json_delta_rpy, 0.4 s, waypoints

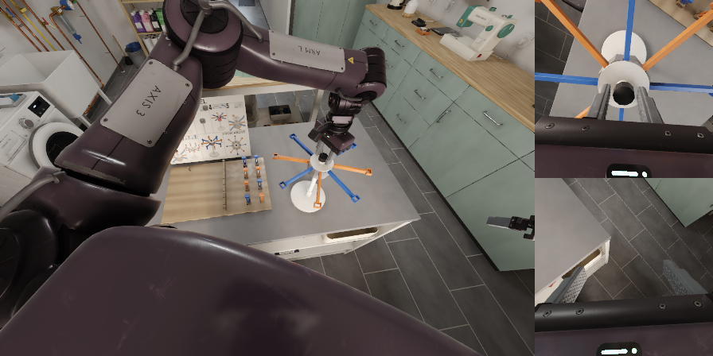R 431 -466 1224, 51 -23 -83, -12 -97 20, 110. L 541 -10 1151, 0 0 -100, 59 81 0, 37. Base. Head 22 57. Camera 121 23 1610, 50 20 -84, 37 -93 0

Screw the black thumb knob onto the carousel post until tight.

{"right": {"position": {"x": -0.2, "y": -0.1, "z": -0.2}, "rotation": {"roll": -0.1, "pitch": 0.0, "yaw": 0.0}}, "left": {"position": {"x": -0.6, "y": -0.7, "z": 0.5}, "rotation": {"roll": 0.1, "pitch": -0.4, "yaw": 49.4}}, "head": {"pan": 0.2, "tilt": 0.0}}
